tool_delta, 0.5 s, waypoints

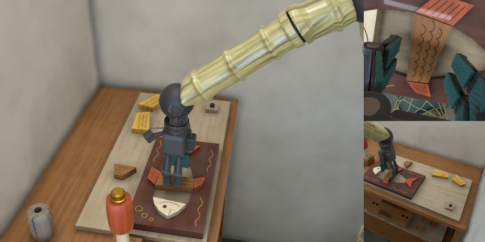R -11 820 905, 0 100 0, 25 0 97, 71. Base. Camera 906, 0 58 81, 100 0 0

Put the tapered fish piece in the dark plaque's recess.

R558512498500500583504 B500500501
